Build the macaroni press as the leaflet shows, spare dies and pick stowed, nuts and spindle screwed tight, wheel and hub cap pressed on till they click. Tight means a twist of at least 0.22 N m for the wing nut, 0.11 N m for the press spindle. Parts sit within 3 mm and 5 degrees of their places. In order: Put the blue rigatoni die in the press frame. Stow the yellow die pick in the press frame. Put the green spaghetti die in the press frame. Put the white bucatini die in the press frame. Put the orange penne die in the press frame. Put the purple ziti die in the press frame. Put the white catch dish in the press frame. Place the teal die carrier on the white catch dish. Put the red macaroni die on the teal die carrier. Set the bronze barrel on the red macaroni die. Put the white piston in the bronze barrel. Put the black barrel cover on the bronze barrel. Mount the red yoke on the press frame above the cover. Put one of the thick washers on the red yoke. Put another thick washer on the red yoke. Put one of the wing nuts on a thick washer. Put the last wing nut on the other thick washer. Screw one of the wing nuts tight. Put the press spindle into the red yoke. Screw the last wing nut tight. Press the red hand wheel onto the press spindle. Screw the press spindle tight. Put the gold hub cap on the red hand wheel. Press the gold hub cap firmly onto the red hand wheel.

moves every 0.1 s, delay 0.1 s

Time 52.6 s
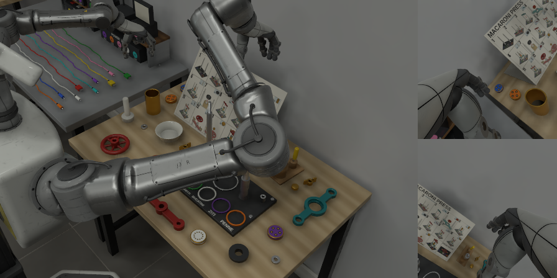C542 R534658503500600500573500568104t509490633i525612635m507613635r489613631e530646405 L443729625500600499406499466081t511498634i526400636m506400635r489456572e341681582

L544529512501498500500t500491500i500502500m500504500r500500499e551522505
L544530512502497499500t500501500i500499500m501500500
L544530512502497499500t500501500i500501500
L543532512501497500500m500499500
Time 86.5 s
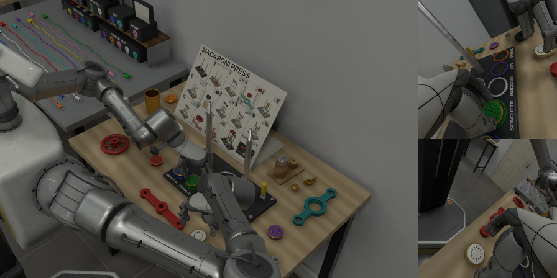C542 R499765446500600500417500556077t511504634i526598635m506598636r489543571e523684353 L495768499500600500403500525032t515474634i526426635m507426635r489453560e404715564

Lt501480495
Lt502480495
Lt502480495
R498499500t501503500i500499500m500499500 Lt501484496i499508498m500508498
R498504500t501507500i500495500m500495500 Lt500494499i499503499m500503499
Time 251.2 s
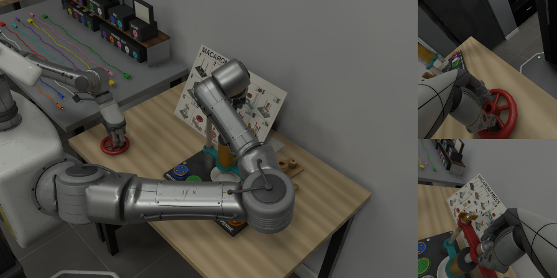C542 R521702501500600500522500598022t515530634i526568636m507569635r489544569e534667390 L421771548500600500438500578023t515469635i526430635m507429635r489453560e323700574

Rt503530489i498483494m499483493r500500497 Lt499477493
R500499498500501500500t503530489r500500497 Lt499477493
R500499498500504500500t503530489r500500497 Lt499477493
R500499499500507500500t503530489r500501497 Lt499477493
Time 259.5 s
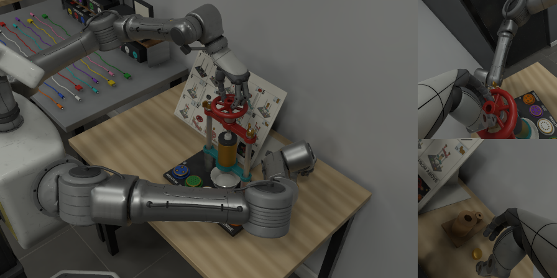C542 R580765496500600500550499586052t513517634i525585635m507585635r489543571e535681397 L521689501500600500421500561023t515469634i526431635m506430635r489453560e427664555

R499507499t501505500i500495500m500495500 L500505501t497477493
R498513499i500495500m500495500 L500509501t497477493
R498518500t501504500i500495500m500495500 L499513500500500501500t497478493
R499515501500500500500i500495500m500495500 L499514500t497478493
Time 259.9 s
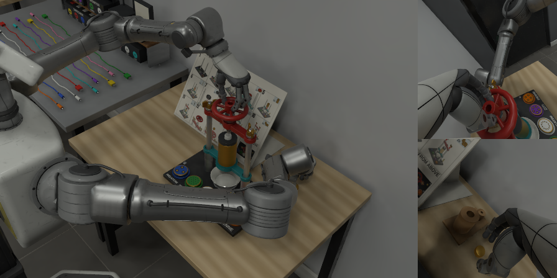C542 R580770496500600500550500586041t514522634i525579635m507579635r489543571e535684398 L522693501499600500421499561023t515469635i526431635m506430635r489453560e427666555

R498510500t500503500i500495500m500495500 L498517500t497478493m501509497
R498504500t500503500i500495500m500495500 L498519500t497477493
R499502500t501503500i500495500m500495500 L498523500t502476493i498511497m500509497
Rt501503500i500495500m500495500 L498524500499500501500t503476492
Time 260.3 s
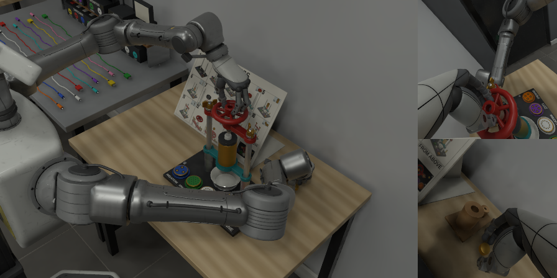C542 R579773496500600500550500586031t514525634i525572635m507572635r489543571e535687399 L522695501500600501421500561023t515469634i526431635m507430634r489453560e427667555

Rt501504500i500495500m500495500 Lt503476492
Ri500495500m500495500 L498517500t503476493
Rt501504500i500495500m500495500 L497506500t503475493m500507500
Rt501504500i500495500m500495500 L497499500t503475493
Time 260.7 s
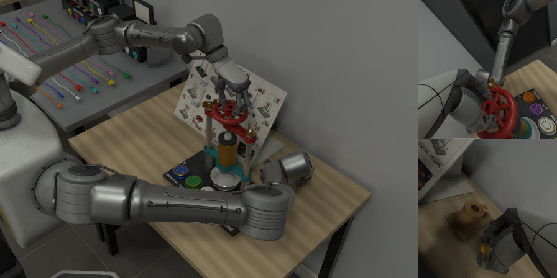C542 R580774496500600500550500586021t515529634i526566635m507566636r489543571e535687399 L522696501500600500421500561023t515470634i526430635m506431633r489453560e427668556

Ri500495500m500495500 L497493500t503475493m500507499
Rt500501500i500499500m500499500 L497491500t503476492
Rt501510497i499496498m500496497r500500499 Lt502476492i498513496m500508497
Rt502519495i498493497m500493496r500500497 Lt502477492
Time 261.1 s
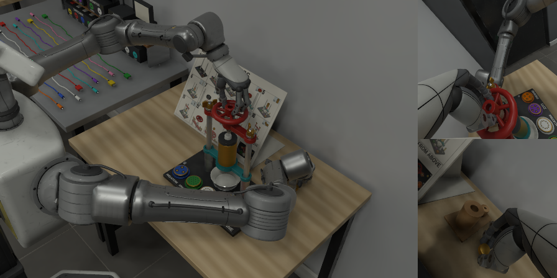C542 R580774496500600500550500586018t515530634i526564636m507564636r489543571e535687399 L522695502499600500421499561023t515469635i527429636m506431635r489453560e427667556

Rt502522493i498490496m500491495 Lt502477492m500509496
Rt502520494r500500497 Lt502477492i497513496
Rt502521494i498489496m499489496r500500497 Lt502477492
Rt502520494r500500497 Lt502478493
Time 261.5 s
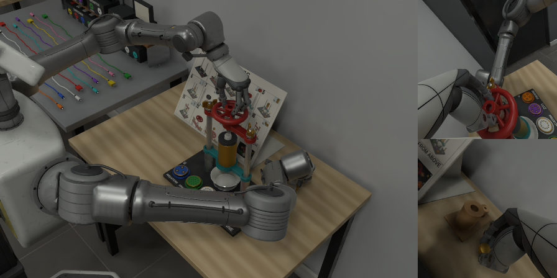C542 R580774496500600500550500586016t515531634i526564635m507563635r489543567e535687399 L522695502499600500421499561022t515468635i527430636m506430635r489453560e427667556

R498493500t502521494m499490496r500500497 Lt501489497i499506498m500504498
R498484499t502521493r500501497 Lt500501500i501500500m501500500
R496470495500498500500t502521493r500501497 L498494500i500499500m500499500
R493458490500496500500t502520493
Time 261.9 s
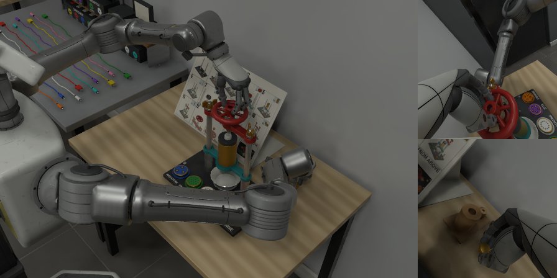C542 R579767495500600500549500587016t515532634i525564635m506563636r489544563e535682397 L522693502499600499421500561026t515470635i528428636m506429635r489453560e427667555

R490451486500494500500t502520494r500501498e499464484 L498494499t500500499i499499500m500499500e501502498
R488448483499493500500t501520494 L498486500t500501500i500499500m500499500e501491497
R487446484499493501500t501520494r500501499 L494481503500499500500t499505500i500495500m500495500r500501501
R484445486500493501500t501521494r500502499 L488480508500497500500t499508500i500493500m500491500r500502505
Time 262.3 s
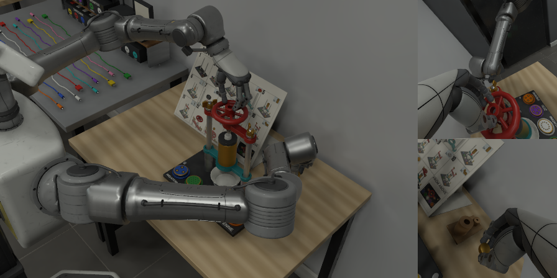C542 R575746489500600500541500591016t515531634i525564635m506563636r489545561e534667387 L521688502499600499420500560029t515472635i527426636m506427635r489454560e426663555

R482445490500493500500t501521493 L478483517500494500500t499509499i499492499m501489500r500501506
R481446493499493500500t501521493 L467486527500490500500m501493500r500501506
R478446498499494501500t501520493e493475492 L460491533500487500500t500503500m501498500r500501506
R475446502499496501500t501520494e493475495 L458494535500485500500m500501500
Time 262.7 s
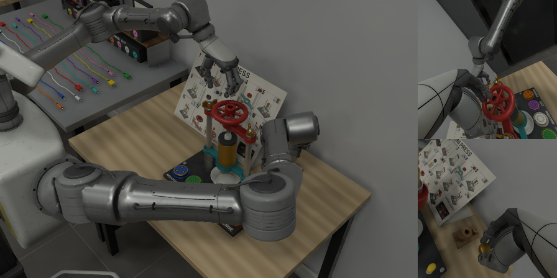C542 R568723486501600500532499595016t515532634i525564635m506563636r489547560e530655379 L509683512500600500413500549047t513481634i526418635m507417635r489456568e414661565

R473448506t501520494 L458497535500485501500r500501503
R471451510t501520494 L459498535500484501500
R468455515500501500500t501520494 L459500535500483501500
R464459520500504500500t501521493 L458501535500482500500e453497517
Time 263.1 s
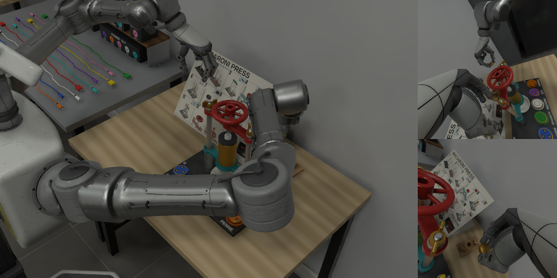C542 R556702490501600500531500595016t515531634i525564635m506563636r489547560e528647379 L492682528500600500403500526047t513481634i526418635m507418635r489457571e394660576

R460463522500507501500t501521493 L457501535500482500500
R457467522500509501500t501520494 L457501534500482501500
R454472519500511500500t501520494e497482522 L457502532500483501500
R452476516500513500500t501520494e496480524 L457501531501483501500
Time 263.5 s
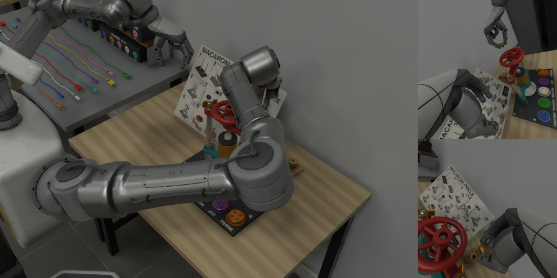C542 R538689499500600500544500590016t515532634i525564635m506563636r489547560e527640386 L474683542501600499400501499047t513481634i526418635m507418635r489457571e372659581

R455484510500513500500t501520494 L456500531501484501500
R461493503500511500500t501520494 L456499530500485501500
R475502499500507500500t501520494 L458500527500486501500
R489509498500503501500t501521494 L460499525500487501500
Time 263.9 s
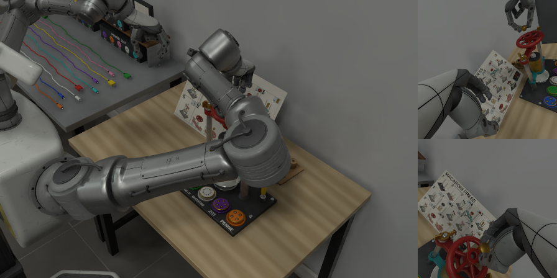C542 R522685502501600500558499582016t515531634i525564635m506563636r489547560e526635392 L455683556500600500403500476047t513481634i526418635m507418635r489457571e350658581

R498511498499501501500t501521494 L469498519500490501500
Rt500520494 L479499512501494501500
Rt500520493 L489499506501497500500
Rt500520493
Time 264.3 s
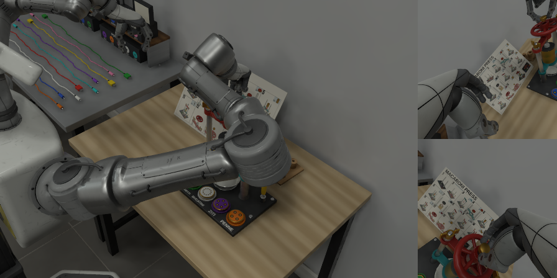C542 R522688502500600499559500581016t515532634i525564635m506563636r489547560e526636393 L445683562500600500406500466047t513481634i526418635m507418635r489457571e338656579

Rt500520493
Rt500520494
R499499499t500520494
Rt500520494
Rt500520494
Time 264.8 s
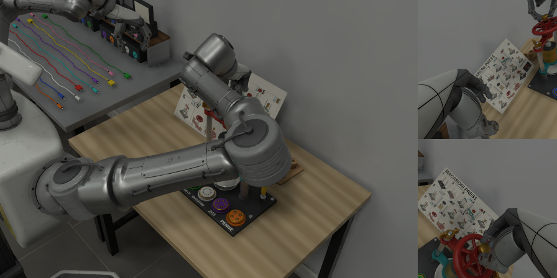C542 R521688502500600499558500581016t515531634i525564635m506563636r489547560e526636393 L445683562500600500406500466047t513481634i526418635m507418635r489457571e338656579

R500499498t500521494 L500499498
Rt500521494
Rt500520494 L500499498
Rt500520494
Rt500521493
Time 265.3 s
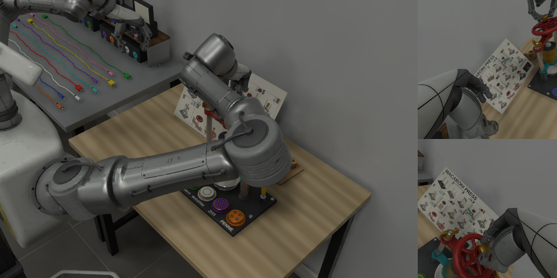C542 R522688502500600500558500581016t515532634i525564635m506563636r489547560e526636392 L445683562500600500406500466047t513481634i526418635m507418635r489457571e339656579

R499500499t500521493
R499502499501500499500t500520494
R500505498t500520494
R500506498501500499500t500520494
R500505499t500520494
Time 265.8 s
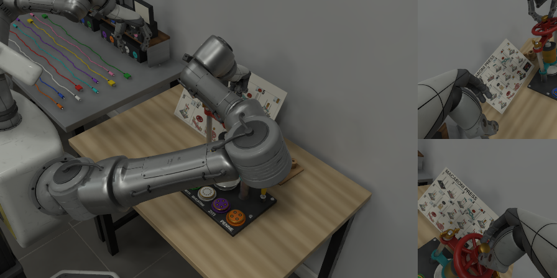C542 R522689501501600500558499581016t515532634i525564635m506563636r489547560e527637392 L445683562500600500406500466047t513481634i526418635m507418635r489457571e339656579

Rt500520493
R499500499t500521493
Rt500520493
Rt499520494m500490495
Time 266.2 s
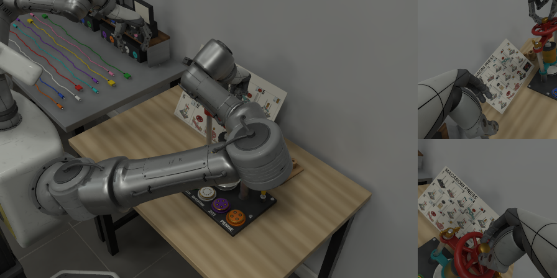C542 R522691501501600501558499581016t515532634i525564635m506563636r489547560e527637392 L445683562500600500406500466047t513481634i526418635m507418635r489457571e339656579

Rt499515495i499492497m500492496
Rt500505499i500497499m500497499
Rt500499500i500501500m499500500
R499498499m499501500
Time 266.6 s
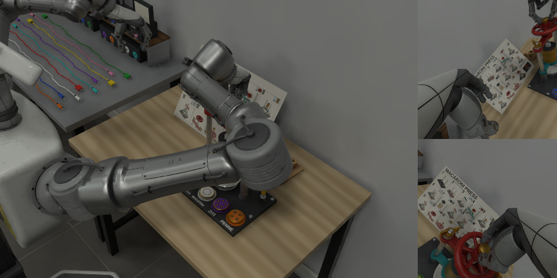C542 R522691501501600501558499581017t515530634i526564635m507563636r489547560e527637392 L445683562500600500406500466047t513481634i526418635m507418635r489457571e339656579

R499497499i499501500m500501500
R500492499t500500499i500501500m500501500
R500487500t500498500i500503500m500503500
R502488504t499494500i500509500m500509499r500499503
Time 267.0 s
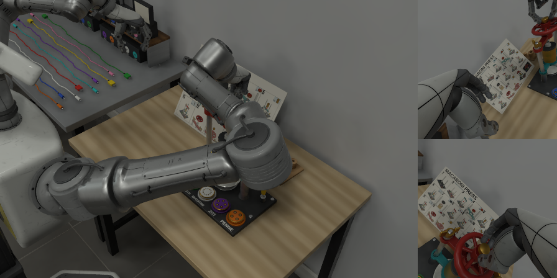C542 R522689502501600501558499581020t515529634i526566635m506565636r489547560e527636392 L445683562500600500406500466047t513481634i526418635m507418635r489457571e339656579

R504493509i500509500m500510499r500497506
R505498511t499497500r500497507
R506502510t500501500r500498507e501501511
R503510505e501503508
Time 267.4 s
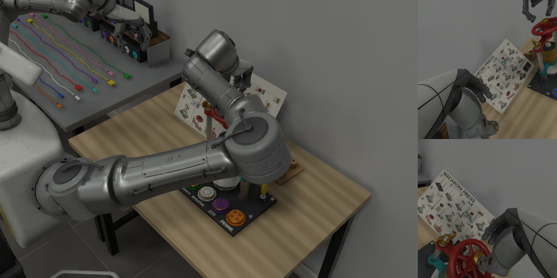C542 R524686506501600501558499581035t514524634i526575635m506575635r489544567e527636396 L445683562500600500406500466047t513481634i526418635m507418635r489457571e339656579

R500515501r500500503 Le501499500
R499518498
R500522499r500500501
R501523500
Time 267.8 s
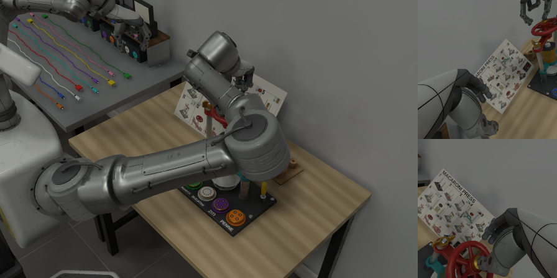C542 R524688506502600501558498581032t515527633i526575635m506576635r489543571e527636397 L445682561500600501406501466047t513481634i526418635m507418635r489457571e339656579

Rt499498502
hold
R501522501t499497503
R501521500t499495503i500503500m501502500
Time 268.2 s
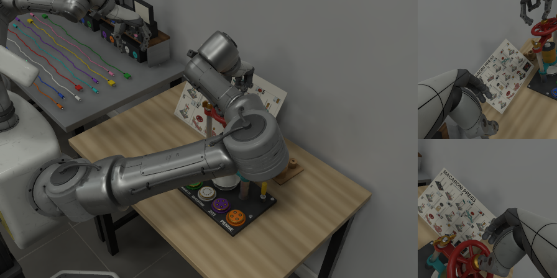C542 R524688506501600500558500582033t515527633i526575635m506576635r489543571e527636398 L445683562500600500406500466047t513481634i526418635m507418635r489457571e339656579

R500513500t499495503
R500504500t499494503i500502500
R500492499
R500481496t499494501
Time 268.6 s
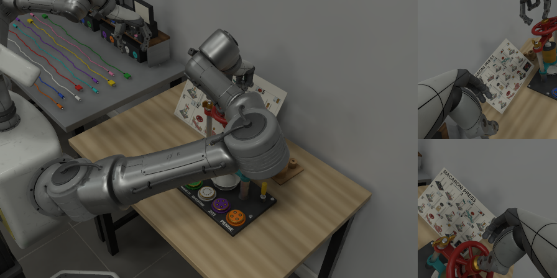C542 R525688507500600499558501581038t514524635i526578635m507578635r489543571e527636398 L446683563500600500406500466047t513481634i526418635m507418635r489457571e339656579

R505477485502502499500t500499499
R513482473501504499500t501502498
R523497465501505500500e497502469
R531510462500506500500e497507465
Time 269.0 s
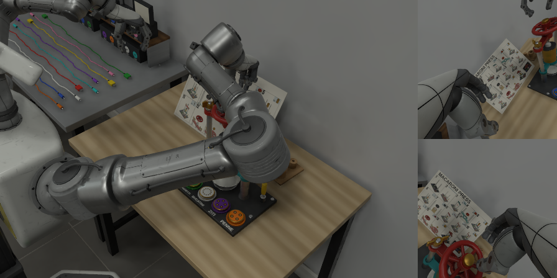C542 R529680500501600501561499579040t514522635i526578635m507578635r489543571e525635387 L445683562500600500406500466047t513481634i526418635m507418635r489457571e338655579

R533521463500506500500t500501500
R531529465500505500500
R527535469500503500500
R522539472
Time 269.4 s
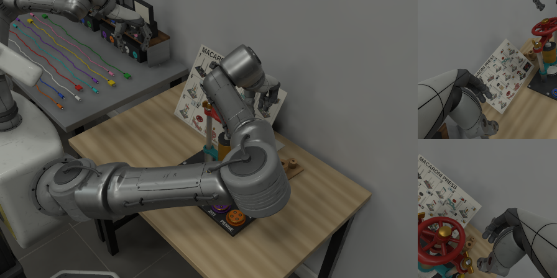C542 R543691484501600501567499574038t514523634i526578635m507578635r489543571e524641373 L446683562500600500406500466047t513481634i526418635m507418635r489457571e339656579

R515544474499498500500
R509547476500496500500e498514482
R501549479500494500500e499516484
R493549480500491500500e499517486
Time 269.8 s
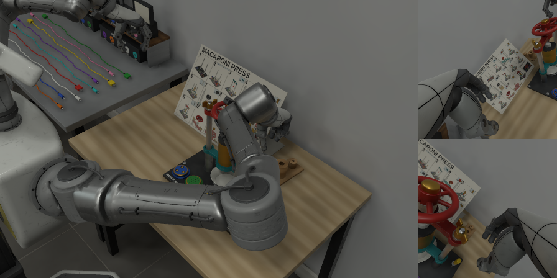C542 R549710474501600500564499576038t514523634i526578635m507578635r489543571e523648364 L446683562500600500406500466047t513481634i526418635m507418635r489457571e339655579

R486550481500489500500
R480547483500488500500
R477543485500488501500
R477537487500489501500
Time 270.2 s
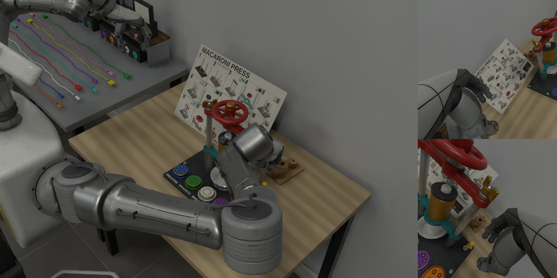C542 R542732466501600500551500586038t514523634i526578635m507578635r489543571e522656358 L446683562500600500406500466047t513481634i526418635m507418635r489457571e339656579

R482527490500492500500
R488517494500495500500
R494507497500497501500
R497501499
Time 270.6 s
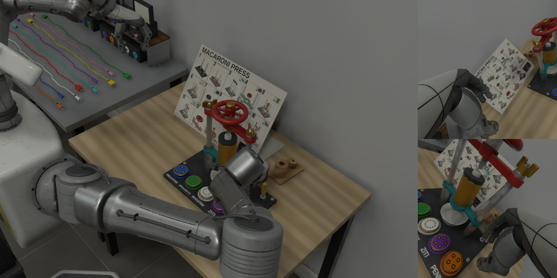C542 R536742462500600500541500591038t514523634i526578635m507578635r489543571e522659356 L446683562500600500406500466047t513481634i526418635m507418635r489457571e339656579

hold
hold
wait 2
R500499500
hold
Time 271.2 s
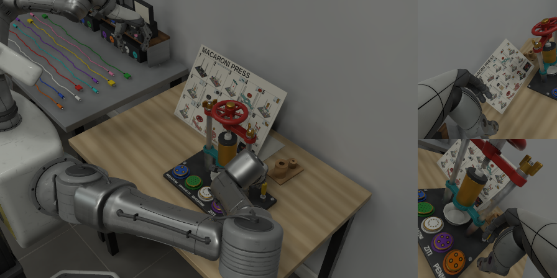C542 R536742462500600500541500591038t514523634i526578635m507578635r489543571e522659356 L446683562500600500406500466047t513481634i526418635m507418635r489457571e339656579

hold
hold
R501494491t499497500i500503500m500504500
R503488480t499493500i500507500m500507501
R504482468t498490500i500510500m500510501
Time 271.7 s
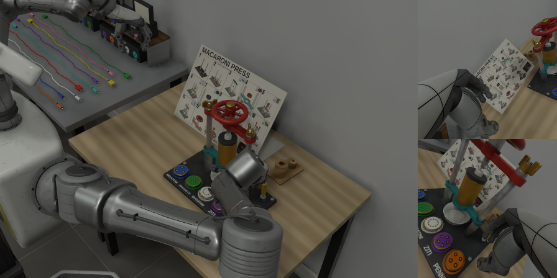C542 R536741460500600500541500591041t514522634i526580635m507580635r489543571e519657353 L446683562500600500406500466047t513481634i526418635m507418635r489457571e339656579

R505477461t498489500i500511500m500511500
R507475457t499491500i500509500m499509500
R507475458
R507476459
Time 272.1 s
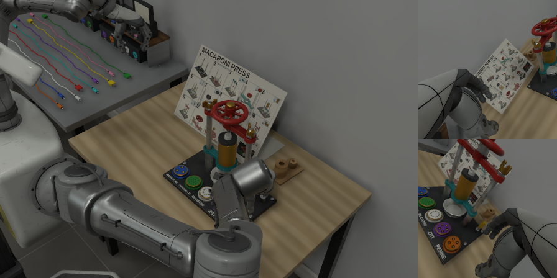C542 R539731443500600501541500591066t512510634i526592636m507592636r489543571e505650337 L445683562500600500406500466047t513481634i526418635m507418635r489457571e339656579

R506478462
R504483471
R502488482
R501494491
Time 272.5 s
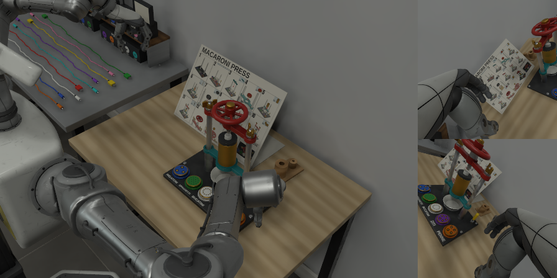C542 R541723429500600501541499591069t512508634i526593635m506593636r489543571e495647329 L445683562500600500406500466047t513481634i526418635m507418635r489457571e339656579

hold
hold
hold
hold
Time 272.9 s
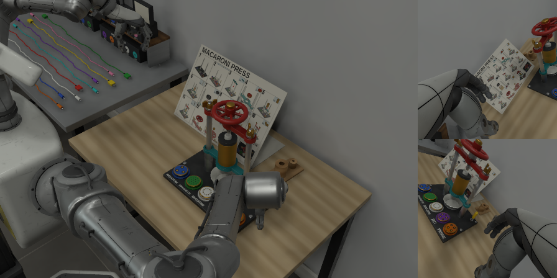C542 R542723428500600500541500591069t512508634i526593635m506593636r489543571e494647329 L446683562500600500406500466047t513481634i526418635m507418635r489457571e339656579

hold
hold
hold
hold
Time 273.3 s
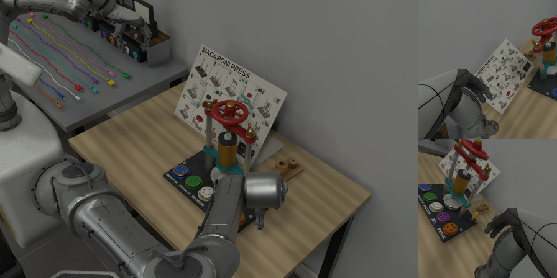C542 R542722428500600500541500591069t512508634i526593635m506593636r489543571e494647329 L446683562500600500406500466047t513481634i526418635m507418635r489457571e339656579

hold
hold
hold
hold
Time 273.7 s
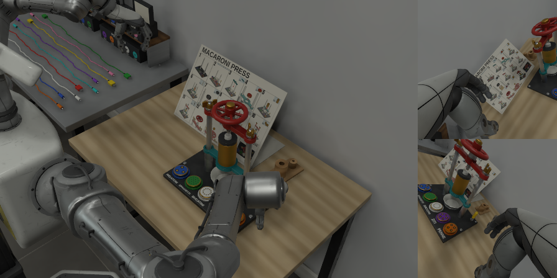C542 R542722428500600500541500591069t512508634i526593635m506593636r489543571e494647329 L446683562500600500406500466047t513481634i526418635m507418635r489457571e339656579

done
